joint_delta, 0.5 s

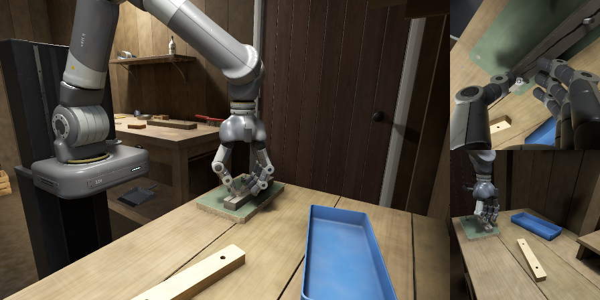R joints -7 17 11 112 -20 60 -36, 520 135 71, 0 0 -100, 77 64 0, 31, tips 0 -27 175, 30 28 178, 0 27 178, -30 27 178. Torso joints 675. Camera 796 -391 310, -51 82 -25, 85 53 1

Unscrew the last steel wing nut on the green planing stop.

R519519497475496508449504t500497501i500500500m500500500r500499500
